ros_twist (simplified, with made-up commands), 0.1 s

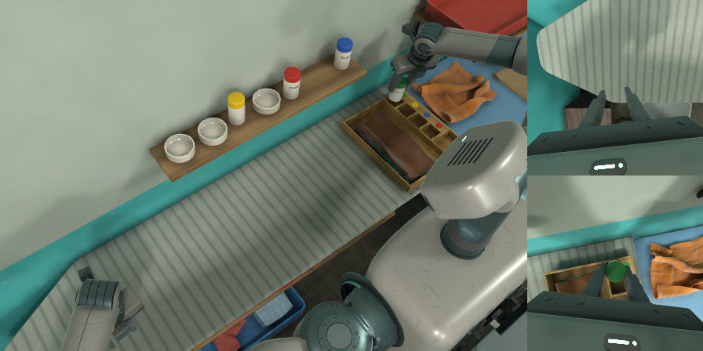R 614 -596 95, 25 -10 -96, -37 -93 0, 41. L 428 490 132, 11 1 -99, 11 -99 0, 45. Base. Camera -56 485 1312, 44 -36 -82, -61 -79 2

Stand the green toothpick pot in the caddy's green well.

right_twist: {linear: {x: -0.013, y: 0.015, z: -0.018}, angular: {x: 0.00, y: 0.00, z: 0.00}}
right_gripper: {position: 0.038}
left_twist: {linear: {x: 0.000, y: 0.000, z: 0.000}, angular: {x: 0.00, y: 0.00, z: 0.00}}
left_gripper: {position: 0.045}
cmd_vel: {linear: {x: 0.000, y: 0.000}, angular: {z: 0.00}}
